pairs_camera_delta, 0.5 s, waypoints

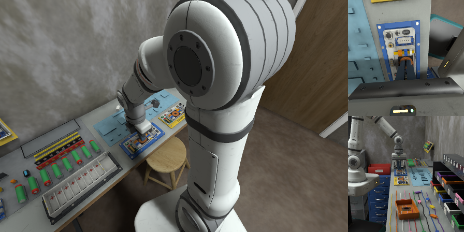R -137 91 633, 0 68 73, 71 51 -48, 3. Camera 556, 0 -68 -73

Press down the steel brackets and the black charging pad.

position x=+0 y=-13 z=-14 rotation rx=+0.1 ry=+0.0 rz=+0.0 grip=+40
